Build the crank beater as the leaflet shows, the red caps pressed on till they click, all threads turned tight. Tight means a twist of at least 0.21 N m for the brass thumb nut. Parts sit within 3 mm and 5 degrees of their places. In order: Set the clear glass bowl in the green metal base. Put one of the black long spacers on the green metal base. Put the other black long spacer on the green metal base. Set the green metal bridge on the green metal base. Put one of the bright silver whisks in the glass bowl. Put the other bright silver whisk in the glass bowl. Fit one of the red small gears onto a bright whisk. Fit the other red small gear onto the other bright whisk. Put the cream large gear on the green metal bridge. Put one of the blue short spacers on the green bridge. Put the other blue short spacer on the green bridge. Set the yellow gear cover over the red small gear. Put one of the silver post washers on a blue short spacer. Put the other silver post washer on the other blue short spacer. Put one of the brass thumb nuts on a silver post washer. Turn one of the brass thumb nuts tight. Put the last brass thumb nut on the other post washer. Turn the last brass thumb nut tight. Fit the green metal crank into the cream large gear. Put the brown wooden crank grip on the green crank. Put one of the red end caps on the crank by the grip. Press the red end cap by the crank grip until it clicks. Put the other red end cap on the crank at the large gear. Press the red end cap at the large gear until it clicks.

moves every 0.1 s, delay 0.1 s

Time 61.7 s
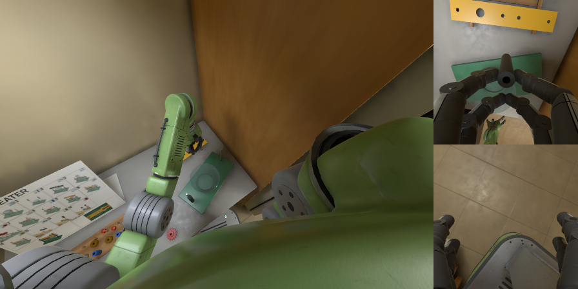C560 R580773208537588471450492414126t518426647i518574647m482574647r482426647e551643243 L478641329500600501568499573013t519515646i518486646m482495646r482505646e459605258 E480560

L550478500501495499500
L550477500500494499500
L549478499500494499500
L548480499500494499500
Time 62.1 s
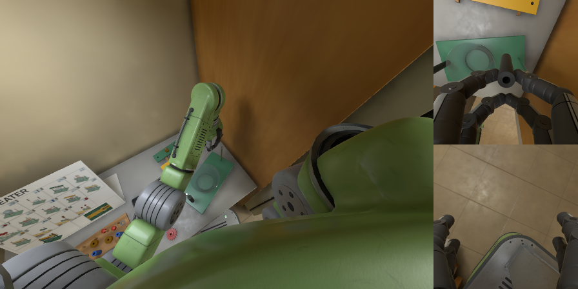C560 R580773208537588471450492414126t518426647i518574647m482574647r482426647e551643243 L499632329500600501562499578013t519515646i518486646m482495646r482505646e467599263 E480560

L546484499501495499500
L537493500501496499500e519491508
L526502499e513497505
L513505499500498499500e507501502
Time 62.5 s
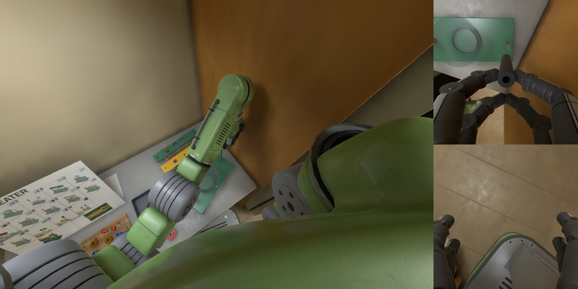C560 R580773208537588471450492414126t518426647i518574647m482574647r482426647e551643243 L516627329500600502557498582013t519515646i518486646m482495646r482505646e476593268 E480560

hold
hold
hold
hold
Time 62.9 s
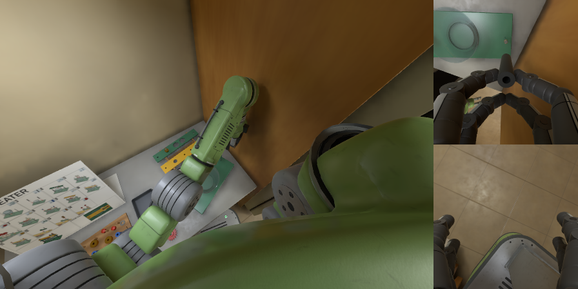C560 R580773208537588471450492414126t518426647i518574647m482574647r482426647e551643243 L519628329501600502556498583013t519515646i518486646m482495646r482505646e478593268 E480560

L493502504
L487505509499501501500e495496503
L484507511e494494504
L484505510499500501500e494494504
